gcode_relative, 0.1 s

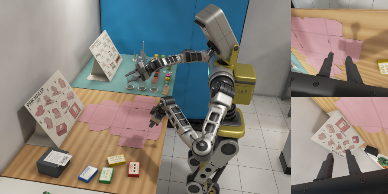R 579 -127 236, 84 39 -37, -53 48 -69, 30. L 376 191 154, 35 -33 -88, 26 93 -25, 30. Base. Camera 235 1461 1099, 12 -84 -52, -99 -16 3

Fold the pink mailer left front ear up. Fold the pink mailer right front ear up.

T1 G91 G1 X-11.1 Y-10.6 Z-24.6 A2.2 B5.6 C-5.5 S29.6
T2 G91 G1 X1.7 Y-4.6 Z-10.1 A0.7 B0.2 C1.2 S29.6
